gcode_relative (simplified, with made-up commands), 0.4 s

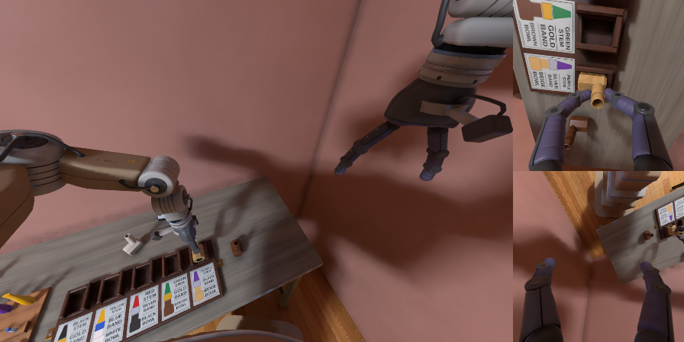R 345 -193 448, 0 0 -100, 0 100 0, 126, tips 0 -74 146, 0 74 147. L 334 242 82, -2 -1 -100, 80 60 -2, 15, tips 0 15 145, 0 -16 146. Base. Head 6 43. Camera 99 9 654, 73 7 -68, 10 -99 0

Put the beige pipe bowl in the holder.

T2 G91 G1 X0.4 Y0.1 Z-2.8 A0.1 B-0.3 C0.0 S0.0
